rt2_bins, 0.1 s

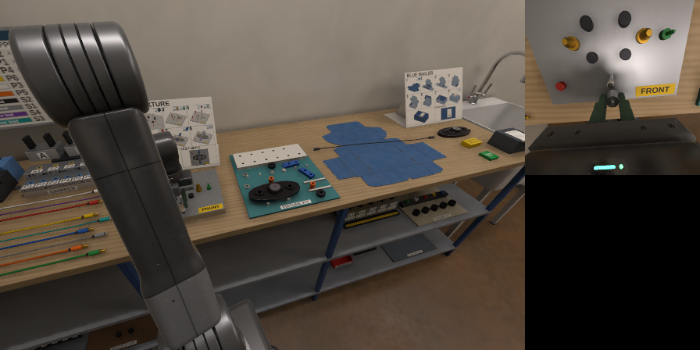R 499 -30 70, 0 0 -100, -17 -98 0, 21. Camera -92 -38 627, 69 -35 -63, -45 -89 0

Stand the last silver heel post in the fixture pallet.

0 128 128 124 128 128 128 232
